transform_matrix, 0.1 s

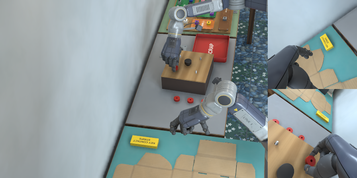R 600 -75 99, 0 0 -100, 19 98 0, 11, tips 17 29 124, 16 65 125, 6 44 63, -10 42 57, -22 42 51. L 500 358 164, 0 0 -100, -100 0 0, 96, tips 15 12 123, 23 -106 124, 6 -106 125, -10 -40 66, -21 -39 60. Base. Camera 424 1342 1288, 19 -71 -67, -98 -17 -10
right matrix: -0.982 0.187 0.002 0.600 0.187 0.982 -0.003 -0.075 -0.003 -0.002 -1.000 0.099; gripper: 0.011; thumb: 0.017 0.029 0.124; index: 0.016 0.065 0.125; middle: 0.006 0.044 0.063; ring: -0.010 0.042 0.057; little: -0.022 0.042 0.051
left matrix: 0.000 -1.000 -0.001 0.500 -1.000 0.000 -0.001 0.358 0.001 0.001 -1.000 0.164; gripper: 0.096; thumb: 0.015 0.012 0.123; index: 0.023 -0.106 0.124; middle: 0.006 -0.106 0.125; ring: -0.010 -0.040 0.066; little: -0.021 -0.039 0.060
base: 0.000 0.000 0.000

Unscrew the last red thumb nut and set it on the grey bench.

right matrix: -0.991 -0.134 0.002 0.601 -0.134 0.991 -0.002 -0.075 -0.002 -0.003 -1.000 0.098; gripper: 0.000; thumb: 0.017 0.030 0.124; index: 0.016 0.064 0.125; middle: 0.006 0.043 0.063; ring: -0.010 0.041 0.057; little: -0.021 0.041 0.052
left matrix: 0.000 -1.000 -0.002 0.501 -1.000 0.000 -0.002 0.358 0.002 0.002 -1.000 0.163; ring: -0.010 -0.040 0.067; little: -0.022 -0.039 0.060
